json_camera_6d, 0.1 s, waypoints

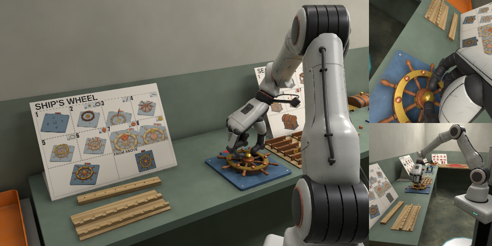R 212 113 1172, 9 91 42, -94 22 -28, 15, tips 21 40 155, 28 89 157, 9 63 99, -14 59 88, -31 58 79. Base. Camera 603, -1 -92 -38
{"arm": {"position": [0.212, 0.113, 1.172], "rotation": [0.342, 0.366, -0.866, -0.936, 0.217, -0.278], "gripper": 0.015, "thumb": [0.021, 0.040, 0.155], "index": [0.028, 0.089, 0.157], "middle": [0.009, 0.063, 0.099], "ring": [-0.014, 0.059, 0.088], "little": [-0.031, 0.058, 0.079]}, "base": [0.000, 0.000, 0.000]}

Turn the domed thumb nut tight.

{"arm": {"position": [0.211, 0.112, 1.171], "rotation": [0.333, 0.363, -0.870, -0.939, 0.212, -0.271], "gripper": 0.004, "thumb": [0.009, 0.048, 0.155], "index": [0.041, 0.081, 0.157], "middle": [0.009, 0.063, 0.097], "ring": [-0.014, 0.059, 0.087], "little": [-0.031, 0.058, 0.079]}, "base": [0.000, 0.000, 0.000]}
